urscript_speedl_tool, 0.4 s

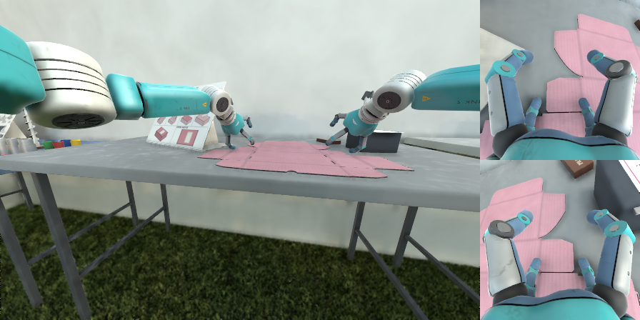R 353 60 555, 3 55 84, 41 76 -51, 96, tips 0 -55 123, 54 0 123, 0 54 123, -54 0 123. L 7 68 640, 36 55 75, 61 -75 26, 96, tips 0 55 123, 54 0 123, 0 -54 123, -54 0 123. Base. Head 10 14. Camera 118, 0 25 97, 100 0 0

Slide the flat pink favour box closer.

speedl(in_tool([-0.008, 0.020, 0.015, 0.00, 0.00, 0.00]), a=5) # right
rq_move(62) # right
set_thumb([0.000, 0.000, 0.000]) # right
set_index([0.000, 0.000, 0.000]) # right
set_middle([0.000, 0.000, 0.000]) # right
set_ring([0.000, 0.000, 0.000]) # right
speedl(in_tool([0.000, 0.000, 0.000, 0.00, 0.00, 0.00]), a=5) # left
rq_move(56) # left
set_thumb([0.000, 0.000, 0.000]) # left
set_index([0.000, 0.000, 0.000]) # left
set_middle([0.000, 0.000, 0.000]) # left
set_ring([0.000, 0.000, 0.000]) # left
set_base([0.000, 0.000, 0.000])
set_head([0.00, 0.00])
